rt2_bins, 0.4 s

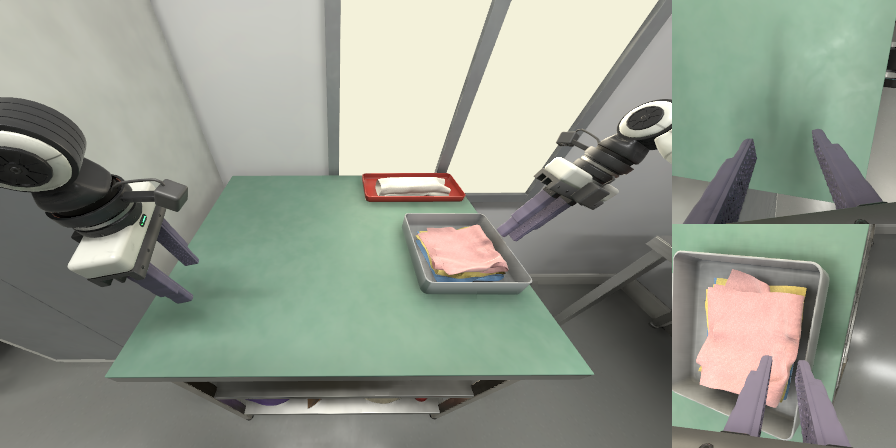R 519 -403 90, 0 38 -92, 0 -92 -38, 26. L 378 265 119, 15 1 -99, -96 -23 -15, 61. Base. Head 0 43. Camera 153 0 456, 73 0 -68, 0 -100 0

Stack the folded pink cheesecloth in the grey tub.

0 117 140 159 93 129 128 153 128 128 128 128 128 128 134 128 128 128 128 128
